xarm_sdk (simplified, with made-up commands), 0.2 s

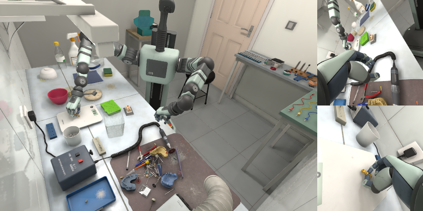R 559 -383 25, 11 -1 -99, 99 -10 11, 0, tips 14 28 90, 16 44 92, 6 37 56, -8 35 50. L 554 112 115, 0 0 -100, 35 94 0, 24, tips 12 -21 105, 20 -58 105, 5 -58 105, -8 -34 55. Base. Camera 1197 128 728, -78 -6 -62, -16 98 11
right.set_servo_cartesian([558.9, -382.7, 25.1, 173.9, 0.0, 84.3])
right.set_gripper_position(1)
right.move_thumb(14.4, 28.1, 90.3)
right.move_index(16.1, 44.2, 91.7)
right.move_middle(5.7, 37.5, 56.0)
right.move_ring(-8.0, 34.7, 49.9)
left.set_servo_cartesian([554.1, 111.7, 114.6, -179.8, 0.0, 159.7])
left.set_gripper_position(255)
left.move_thumb(12.2, -21.0, 104.7)
left.move_index(20.1, -57.6, 105.2)
left.move_middle(5.4, -57.9, 105.5)
left.move_ring(-8.4, -33.8, 55.1)
base.move(0.0, 0.0, 0.0)

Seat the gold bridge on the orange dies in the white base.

right.set_servo_cartesian([555.6, -377.5, 38.7, 174.2, -0.2, 82.3])
right.set_gripper_position(0)
right.move_thumb(15.3, 30.5, 89.2)
right.move_index(16.3, 41.8, 90.5)
right.move_middle(5.7, 37.5, 55.7)
right.move_ring(-8.0, 34.8, 50.0)
left.set_servo_cartesian([554.1, 111.5, 114.4, -179.8, 0.0, 159.7])
left.set_gripper_position(254)
left.move_thumb(12.1, -21.1, 104.7)
left.move_index(20.2, -58.4, 105.2)
left.move_middle(5.4, -57.8, 105.4)
left.move_ring(-8.4, -33.8, 54.9)
